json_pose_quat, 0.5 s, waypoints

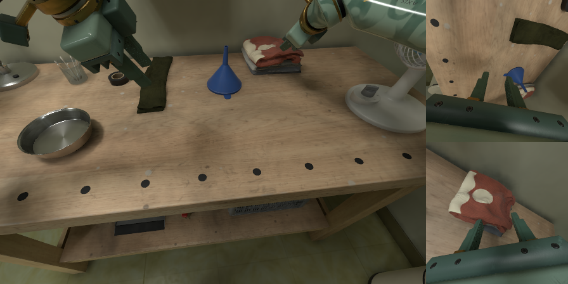R 799 -235 1008, 78 -1 -62, 46 -67 59, 57. L 512 124 1065, 38 -26 -89, 92 10 37, 34. Base. Head 0 50. Camera 202 0 1237, 64 0 -77, 0 -100 0
{"right": {"position": [0.799, -0.235, 1.008], "rotation": [0.182, 0.823, 0.365, 0.395], "gripper": 0.057}, "left": {"position": [0.512, 0.124, 1.065], "rotation": [0.236, 0.669, 0.704, 0.037], "gripper": 0.034}, "base": [0.000, 0.000, 0.000], "head": [0.001, 0.873]}

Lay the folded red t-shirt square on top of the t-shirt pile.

{"right": {"position": [0.791, -0.251, 0.979], "rotation": [0.302, 0.665, 0.555, 0.398], "gripper": 0.054}}
